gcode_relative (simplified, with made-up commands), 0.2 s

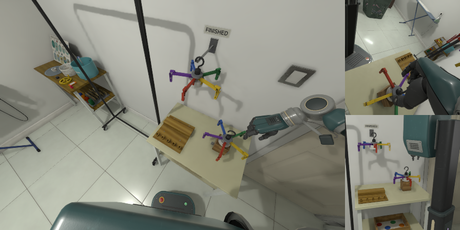R 404 -328 308, -1 0 -100, -8 100 0, 36, tips 15 12 124, 15 82 126, 6 44 74, -10 40 66, -21 39 59. Base. Camera 126 4 789, 60 8 -80, 13 -99 0

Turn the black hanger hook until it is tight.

M2
